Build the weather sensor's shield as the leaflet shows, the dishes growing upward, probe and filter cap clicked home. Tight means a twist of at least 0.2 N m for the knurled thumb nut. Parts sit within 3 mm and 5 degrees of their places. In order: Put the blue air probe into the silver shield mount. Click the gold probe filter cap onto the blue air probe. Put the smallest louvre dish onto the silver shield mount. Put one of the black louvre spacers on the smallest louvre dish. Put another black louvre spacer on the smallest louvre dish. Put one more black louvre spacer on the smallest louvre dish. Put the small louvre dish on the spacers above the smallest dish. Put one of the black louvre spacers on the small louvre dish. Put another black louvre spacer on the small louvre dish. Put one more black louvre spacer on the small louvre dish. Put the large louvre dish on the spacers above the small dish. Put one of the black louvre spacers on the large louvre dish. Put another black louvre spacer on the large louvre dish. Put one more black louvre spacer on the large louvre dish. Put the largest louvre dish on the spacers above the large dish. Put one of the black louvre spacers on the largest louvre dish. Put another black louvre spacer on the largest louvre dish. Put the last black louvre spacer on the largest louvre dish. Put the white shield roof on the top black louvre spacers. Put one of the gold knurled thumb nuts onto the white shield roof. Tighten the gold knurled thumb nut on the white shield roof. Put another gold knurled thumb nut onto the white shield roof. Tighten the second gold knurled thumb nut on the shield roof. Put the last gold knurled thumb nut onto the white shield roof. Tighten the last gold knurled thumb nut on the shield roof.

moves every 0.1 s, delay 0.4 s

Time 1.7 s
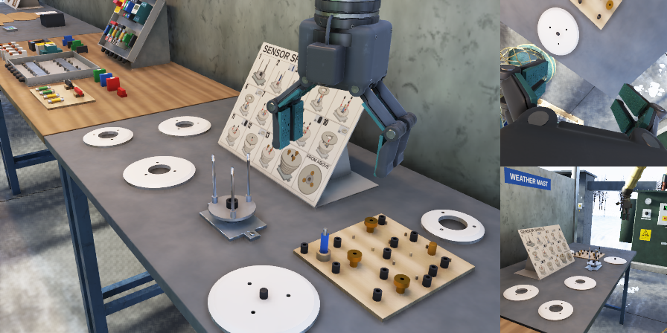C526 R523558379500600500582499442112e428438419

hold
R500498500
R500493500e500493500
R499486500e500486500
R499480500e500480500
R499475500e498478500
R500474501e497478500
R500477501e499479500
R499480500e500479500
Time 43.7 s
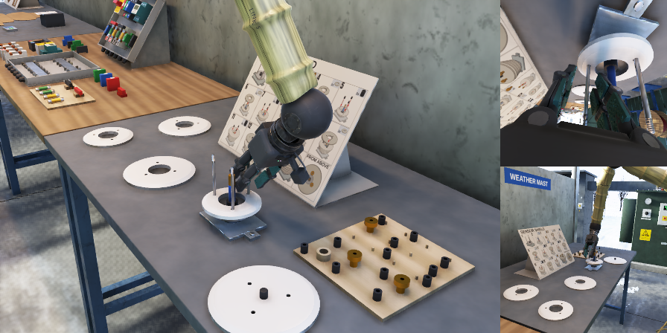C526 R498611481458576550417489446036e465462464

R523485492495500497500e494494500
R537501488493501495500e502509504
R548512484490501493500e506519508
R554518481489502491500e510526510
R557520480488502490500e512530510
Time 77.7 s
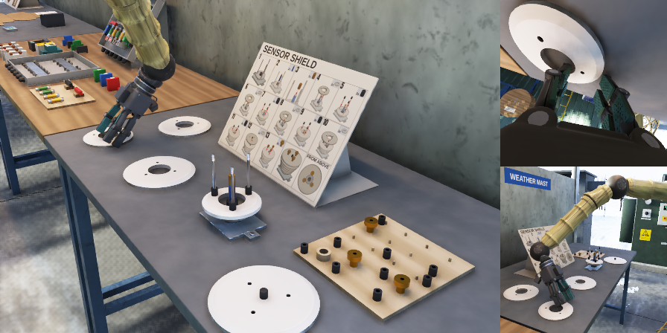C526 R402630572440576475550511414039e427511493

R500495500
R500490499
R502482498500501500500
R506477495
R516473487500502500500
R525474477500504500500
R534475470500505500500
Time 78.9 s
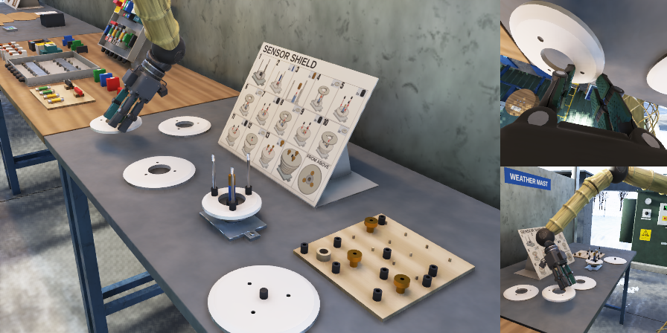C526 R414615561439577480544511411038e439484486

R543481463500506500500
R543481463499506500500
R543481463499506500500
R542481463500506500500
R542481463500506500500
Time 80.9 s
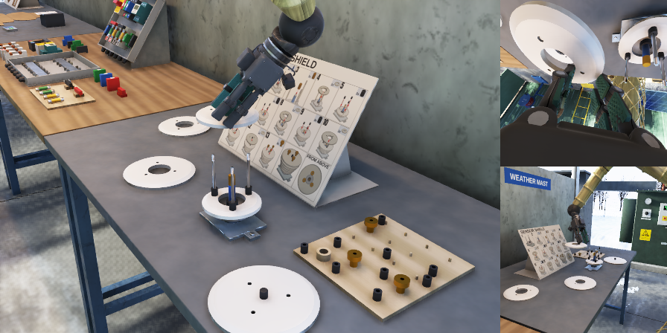C526 R486588500436577503509511401038e481447440

R500500488
R501502478
R502503469
R503503463
R503503460500499500500
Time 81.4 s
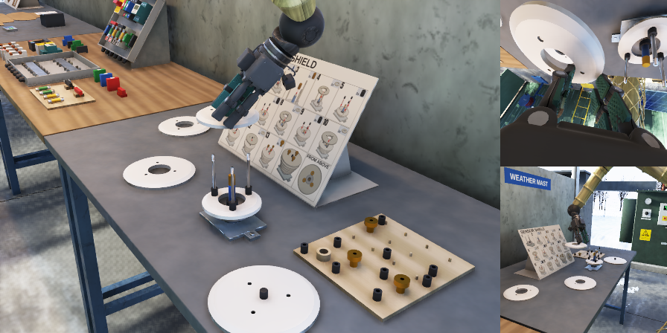C526 R486588499436577503509511401038e482446438

R503504458
R503504459500499500500
R503504461
R502504466
R501505474500499500500e505498489
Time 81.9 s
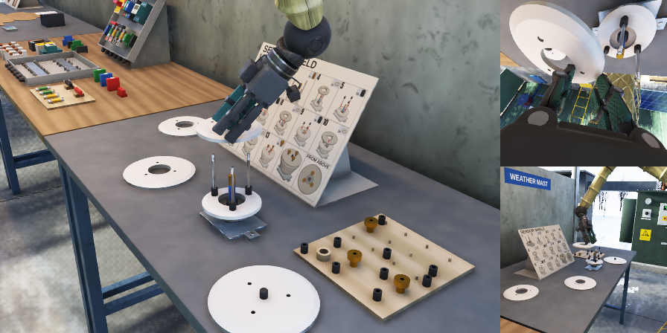C526 R488590480436577503509511401038e487442428

R501507482e504501494
R501508489e504504498
R500509495500500500500e504506500
R499509498
R499508500
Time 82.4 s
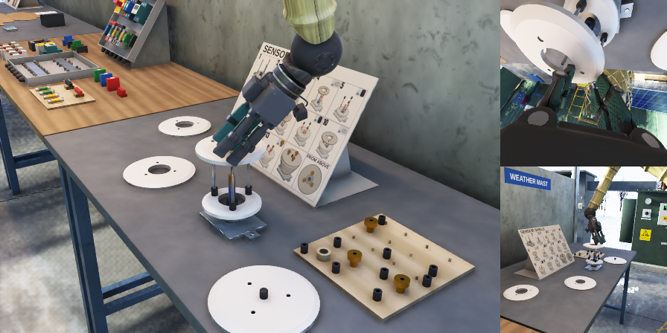C526 R489593462436577503510512401038e491441419

R499507501
R500507500
R500507500
R499507500
R499505500
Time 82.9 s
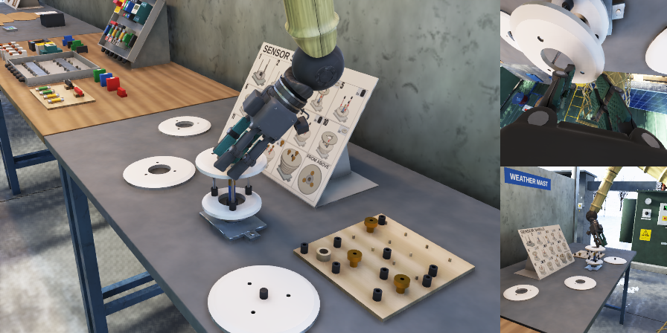C526 R490598460436576503510512401038e493445420

R500502500
hold
hold
R499506500
R499514500
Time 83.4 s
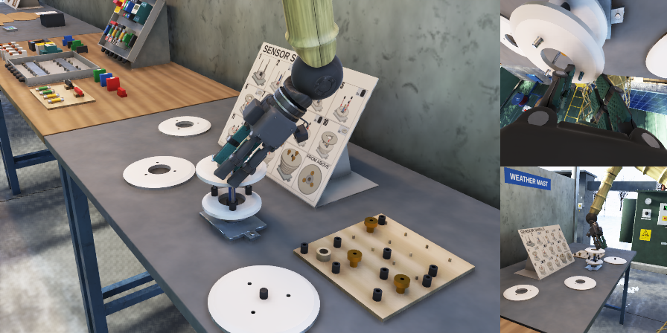C526 R490601460436577503510512401038e495447421

R500519500
R500521500
R499520500
R499518500
R499513500
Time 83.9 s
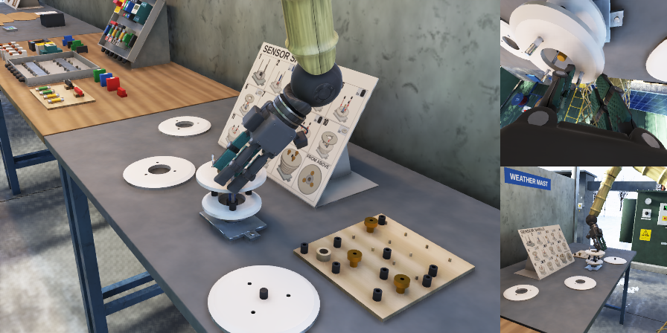C526 R490606460436576502510511401038e497451422

R500508500
R500504500
R499502500
R499501500
hold
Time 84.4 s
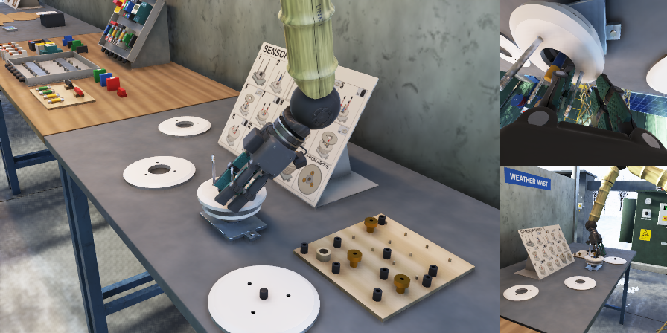C526 R490615460436576503510512401038e499459424

hold
R500500500
hold
hold
hold
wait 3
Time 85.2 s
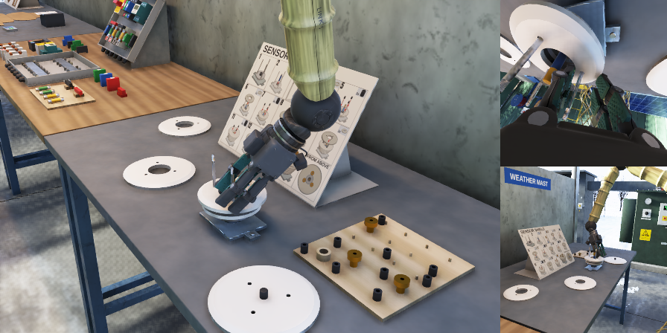C526 R490615460436576503510512401038e500459424

hold
R500500500500500500510
R500500500500500500506
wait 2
R499498500
R498494500
R498488500
R499475501
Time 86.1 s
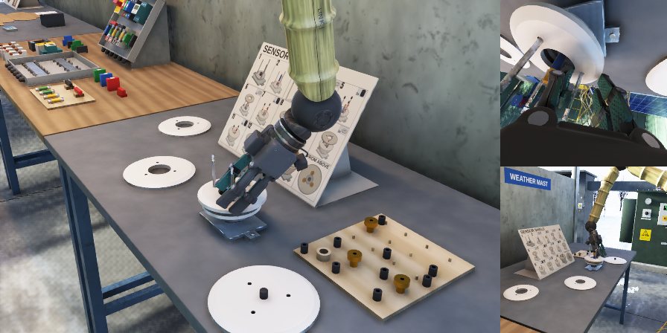C526 R490616460436576503510512401045e500459424

R500463501
R499458499
R501460498500500499479
R508471494500500497500
R516484487500499495500
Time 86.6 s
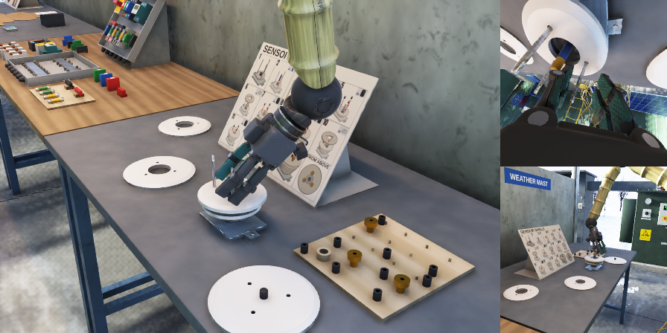C526 R490605460436577503510512401045e496450421

R527499478499498492500
R535510471499498489500
R540517467500499486500
R543519464500498485500
R544520463499498484500
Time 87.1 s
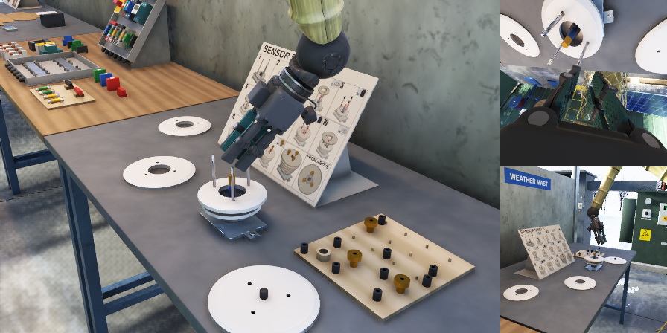C526 R497593454442582502512511401024e491438416

R544521464499498484500
R544521464499498484500
R545521463500498484500
R545521463500498484500
R543522464499498485500
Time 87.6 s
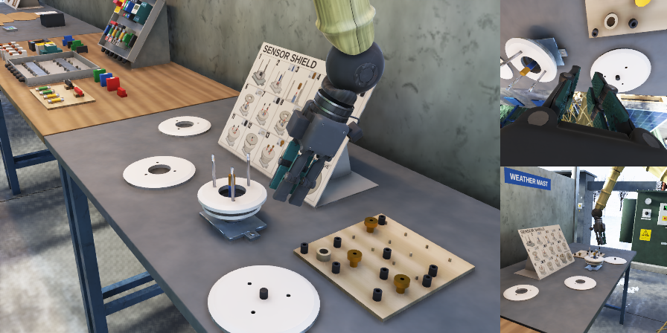C526 R520603436465594501517507402024e494440411

R539524468499498486500
R533525473500499487500
R522522481500499491500
R512519489499499495500
R505513496
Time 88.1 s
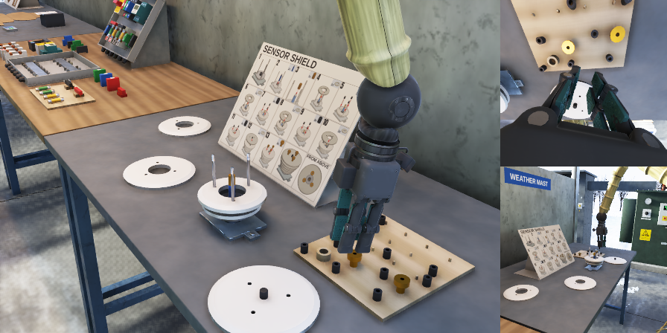C526 R543615417491600500522502402024e502447405

R501507500500500498500
hold
hold
hold
hold
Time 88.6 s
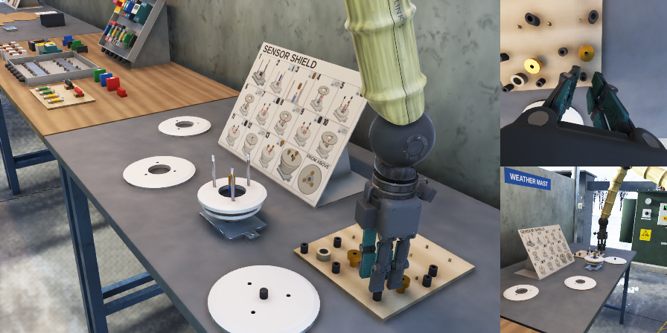C526 R550624411500600500523500403024e507454403

R499504500
R499508499
R500511499
R500512500
R499509500
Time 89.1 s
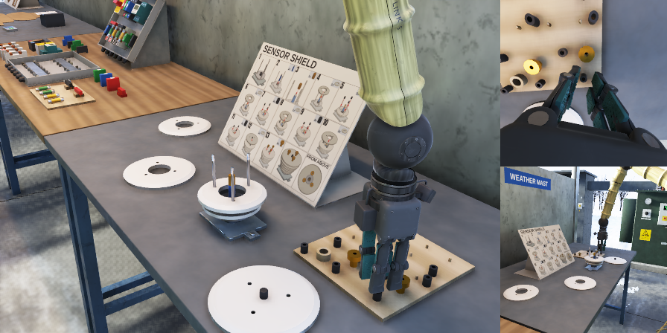C526 R550624411500600500523500403024e507455403

R499504501
R499501500
hold
R499500500500500500476
hold
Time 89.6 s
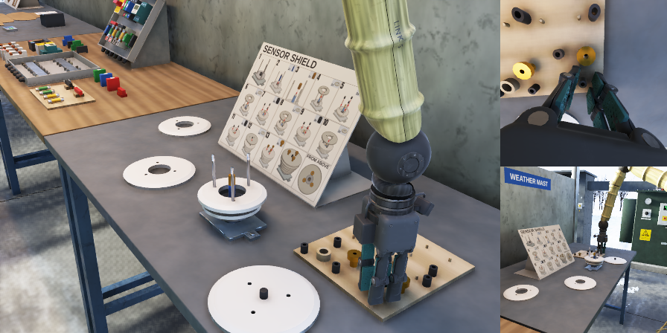C526 R551630411500600500523500403024e509459403

hold
hold
hold
R499499500
hold
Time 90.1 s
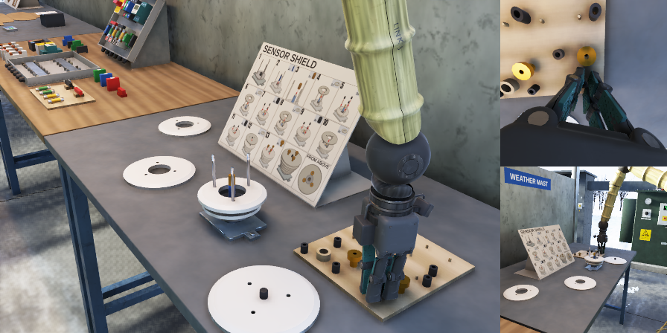C526 R550630411500600500523500403007e509459403

hold
R499493500
R499486501
R495478506
R490472512499499500500
R482470523499498500500
R474472534499497500500
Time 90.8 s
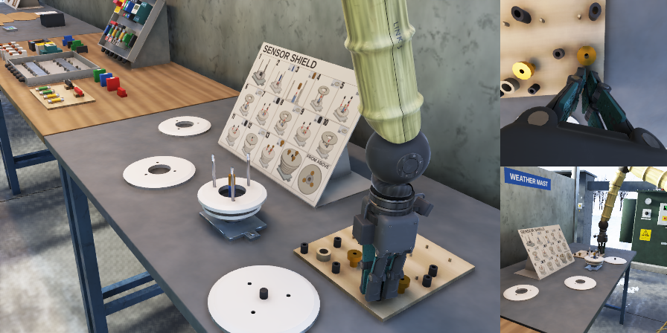C526 R550628411500600500523500403007e508457403

R468474542499496500500
R465475546499496500500
R463477548499496500500
R463477548499496500500
R463477548499496500500
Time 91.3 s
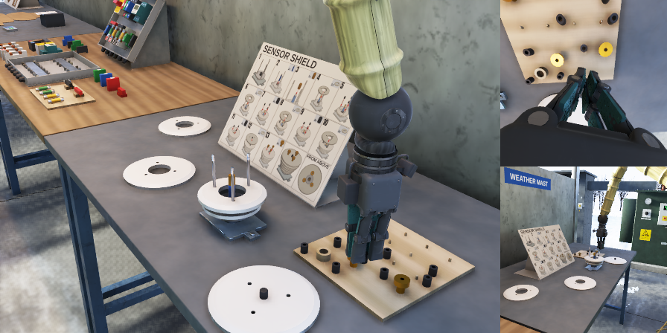C526 R541614423501600499526499404007e495443414

R463477547499496500500
R463478548499495500500
R463478548499495500500
R465479546499496500500
R467482544500496501500
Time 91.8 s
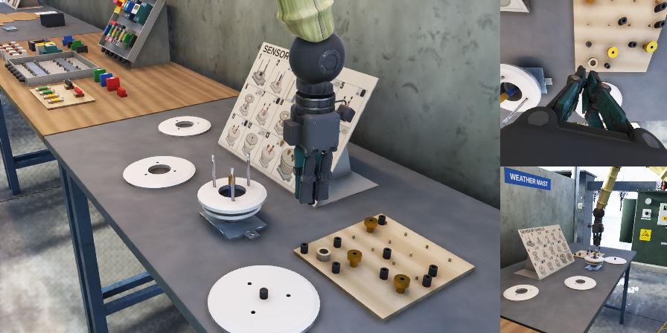C526 R521601449502600497534496406007e473432434

R473491536500497501500
R481501525500498500500
R489509515500499500500
R495511508
R498508503
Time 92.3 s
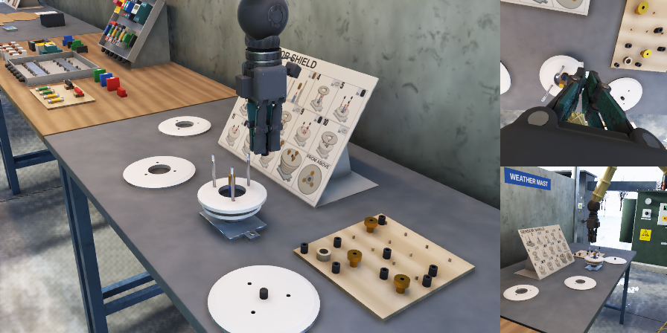C526 R502591473503600495541495409007e451427447

R500505500
hold
hold
hold
R499501500
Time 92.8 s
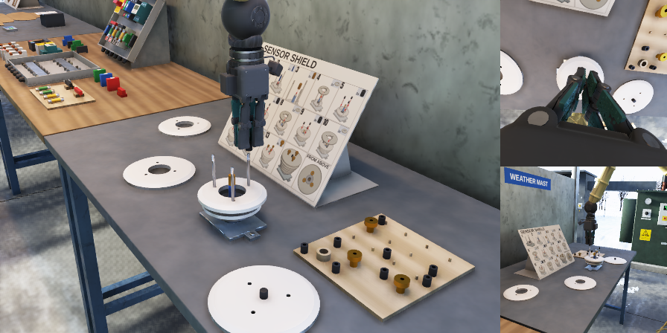C526 R498595479503600495542494410007e450430451

R499503500
R499505500
R499506500
R500509501
R500512501
R500514500501499500500
